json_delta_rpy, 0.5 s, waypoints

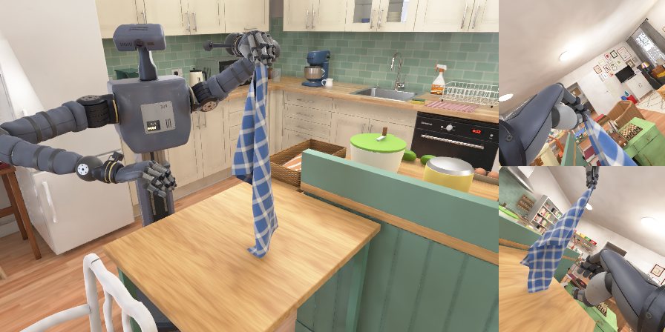R 549 -124 247, 43 57 -71, 47 53 71, 30, tips 15 24 124, 21 69 126, 4 69 125, -12 70 122, -28 71 109. L 625 144 581, 78 -14 -61, -61 7 -79, 0, tips 12 -43 124, 23 -48 125, 4 -50 126, -13 -47 121, -28 -49 109. Base. Camera 1395 -362 679, -78 48 -40, 53 85 -2

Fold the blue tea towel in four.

{"right": {"position": {"x": 0.0, "y": -0.1, "z": -0.1}, "thumb": {"thumb_x": 0.1, "thumb_y": -0.1, "thumb_z": 0.0}, "index": {"index_x": 0.0, "index_y": 0.1, "index_z": 0.0}, "middle": {"middle_x": 0.0, "middle_y": 0.1, "middle_z": 0.0}, "ring": {"ring_x": 0.0, "ring_y": 0.1, "ring_z": 0.0}, "little": {"little_x": 0.0, "little_y": 0.2, "little_z": 0.0}}, "left": {"position": {"x": -0.1, "y": 0.0, "z": 0.2}, "thumb": {"thumb_x": 7.1, "thumb_y": -29.9, "thumb_z": -14.5}, "index": {"index_x": -4.1, "index_y": 15.3, "index_z": -7.5}, "middle": {"middle_x": 0.3, "middle_y": 8.4, "middle_z": -4.2}, "ring": {"ring_x": 0.0, "ring_y": -0.4, "ring_z": 0.3}, "little": {"little_x": 0.0, "little_y": -0.7, "little_z": 0.0}}}
